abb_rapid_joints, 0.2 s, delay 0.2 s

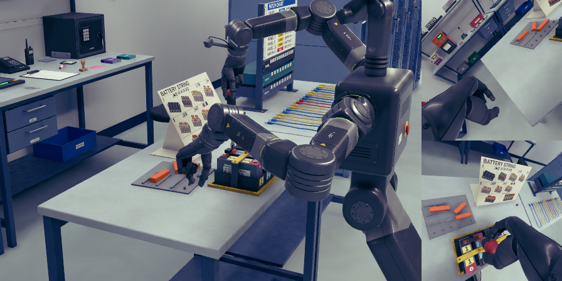R joints 130 22 -122 87 109 -84 104, 492 -126 310, -20 24 -95, 61 -73 -31, 33, tips 15 22 124, 24 68 125, 6 71 126, -10 41 61, -21 40 55. L joints 134 96 -127 128 76 -65 26, 366 372 201, 0 0 -100, -99 17 0, 6, tips 16 -32 124, 16 -62 126, 6 -43 74, -10 -40 66, -22 -39 59. Torso joints 373. Base. Camera -306 1658 792, 42 -85 -31, -90 -44 0
T_ROB_R: MoveAbsJ [130.3,22.5,-121.8,87.3,109.3,-84.4,103.8], vmax, fine, tool0;
T_ROB_R: g_MoveTo 32.7;
T_ROB_R: Set_thumb [15.2,21.5,124.5];
T_ROB_R: Set_index [23.8,67.6,125.4];
T_ROB_R: Set_middle [5.9,70.9,125.7];
T_ROB_R: Set_ring [-9.5,40.9,60.6];
T_ROB_R: Set_little [-21.2,40.3,54.6];
T_ROB_L: MoveAbsJ [134.3,96.3,-126.7,128.1,75.6,-64.8,26.3], vmax, fine, tool0;
T_ROB_L: g_MoveTo 6.0;
T_ROB_L: Set_thumb [15.5,-31.9,124.0];
T_ROB_L: Set_index [15.9,-62.5,125.7];
T_ROB_L: Set_middle [6.2,-43.3,73.9];
T_ROB_L: Set_ring [-9.8,-40.4,65.6];
T_ROB_L: Set_little [-21.6,-39.3,59.5];
Set_torso [373.4];
Set_base [0.0,0.0,0.0];

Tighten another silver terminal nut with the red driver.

T_ROB_R: MoveAbsJ [130.9,24.4,-123.3,88.0,108.9,-83.6,102.2], vmax, fine, tool0;
T_ROB_R: g_MoveTo 15.5;
T_ROB_R: Set_thumb [15.2,27.6,123.5];
T_ROB_R: Set_index [23.8,65.4,125.4];
T_ROB_R: Set_middle [5.8,65.6,124.7];
T_ROB_R: Set_ring [-10.1,41.5,60.0];
T_ROB_R: Set_little [-21.1,39.8,54.9];
T_ROB_L: MoveAbsJ [134.2,96.3,-126.8,128.1,75.5,-64.6,26.3], vmax, fine, tool0;
T_ROB_L: g_MoveTo 6.2;
T_ROB_L: Set_thumb [15.4,-31.7,124.0];
T_ROB_L: Set_index [15.8,-62.4,125.7];
T_ROB_L: Set_middle [6.1,-43.3,74.0];
T_ROB_L: Set_little [-21.1,-39.4,58.8];
Set_torso [374.3];
Set_base [0.1,0.1,0.0];
